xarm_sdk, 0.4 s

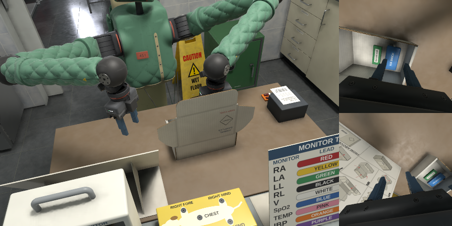R 807 -248 213, 8 5 -100, -69 72 -2, 55. L 770 87 116, 0 0 -100, 12 99 0, 46. Base. Camera 1475 -290 832, -72 20 -67, 34 94 -8
right.set_servo_cartesian([807.3, -247.6, 212.8, -179.1, 5.3, -135.9])
right.set_gripper_position(421)
left.set_servo_cartesian([769.9, 86.7, 116.2, -179.9, 0.1, 173.3])
left.set_gripper_position(354)
base.move(0.0, 0.0, 0.0)

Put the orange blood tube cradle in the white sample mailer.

right.set_servo_cartesian([806.7, -248.2, 213.3, -179.1, 5.3, -136.0])
left.set_servo_cartesian([738.2, 201.3, 115.1, -180.1, -0.2, 172.4])
base.move(0.1, 0.0, 0.0)
